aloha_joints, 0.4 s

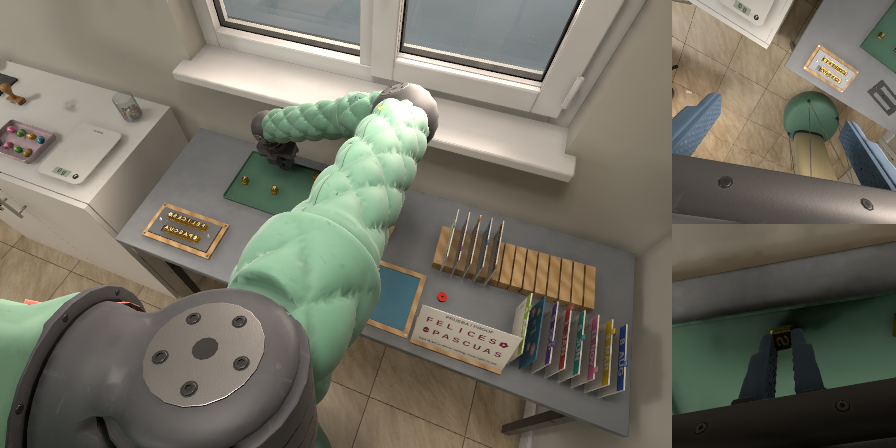R joints 71 21 -113 72 66 -54 80, 856 -77 790, 19 -6 -98, -25 -97 1, 15. L joints 114 69 -100 112 102 -98 43, 678 426 1415, 0 0 -100, 0 -100 0, 110. Torso joints 913. Base. Camera 46 -337 1783, 51 7 -85, 7 -100 -4
[1.997, 1.204, -1.751, 1.961, 1.788, -1.711, 0.759, 1.00, 1.238, 0.358, -1.972, 1.253, 1.157, -0.944, 1.399, 0.14, 0.913, 0.000, 0.000, 0.000]

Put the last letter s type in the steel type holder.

[1.997, 1.205, -1.751, 1.963, 1.788, -1.711, 0.760, 1.00, 1.299, 0.400, -1.973, 1.349, 1.175, -0.959, 1.317, 0.00, 0.914, 0.000, 0.000, 0.000]
